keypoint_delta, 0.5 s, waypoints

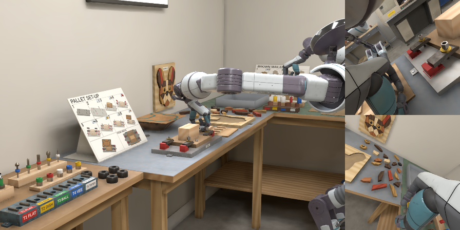R 739 332 2927, 0 100 0, -75 1 66, 14, tips 22 34 153, 23 82 155, 8 55 93. L 146 539 2440, 2 100 -2, -84 3 54, 0, tips 24 -43 133, 27 -71 135, 9 -53 89. Base. Camera 555, 0 18 98, 100 1 0

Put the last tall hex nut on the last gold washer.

R499500498504501500497500506t499500500i500500500m500500499 L490440469498500498502500506t501494498i501505497m500500493 B500500500
